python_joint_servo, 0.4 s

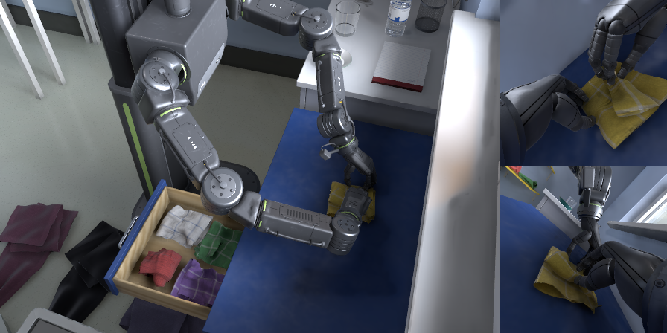R joints 61 39 -70 50 143 -71 -98, 589 -192 140, 5 51 -86, 9 85 51, 9, tips 13 30 105, 18 52 107, 2 53 106, -13 54 105, -26 53 95. L joints 84 0 -109 69 52 -53 86, 588 -117 123, -1 -14 -99, -99 11 0, 29, tips 13 -19 104, 18 -60 106, 3 -60 105, -10 -61 102, -23 -62 91. Torso joints 566. Base. Camera 606 -992 1217, -23 60 -77, 95 32 -3
right.servo_j([1.065, 0.677, -1.219, 0.867, 2.496, -1.247, -1.703])
right.gripper.move(0.009)
right.move_thumb(0.013, 0.030, 0.105)
right.move_index(0.018, 0.052, 0.107)
right.move_middle(0.002, 0.053, 0.106)
right.move_ring(-0.013, 0.054, 0.105)
right.move_little(-0.026, 0.053, 0.095)
left.servo_j([1.469, -0.006, -1.899, 1.211, 0.915, -0.919, 1.502])
left.gripper.move(0.029)
left.move_thumb(0.013, -0.019, 0.104)
left.move_index(0.018, -0.060, 0.106)
left.move_middle(0.003, -0.060, 0.105)
left.move_ring(-0.010, -0.061, 0.102)
left.move_little(-0.023, -0.062, 0.091)
torso.move(0.566)
base.move(0.000, 0.000, 0.000)

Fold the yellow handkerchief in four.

right.servo_j([1.140, 0.715, -1.301, 0.984, 2.367, -1.176, -1.568])
right.gripper.move(0.055)
right.move_thumb(0.013, 0.006, 0.105)
right.move_index(0.018, 0.073, 0.105)
right.move_middle(0.004, 0.073, 0.105)
right.move_ring(-0.010, 0.074, 0.102)
right.move_little(-0.023, 0.075, 0.092)
left.servo_j([1.465, -0.009, -1.900, 1.204, 0.917, -0.916, 1.499])
left.move_index(0.018, -0.060, 0.105)
left.move_middle(0.003, -0.061, 0.105)
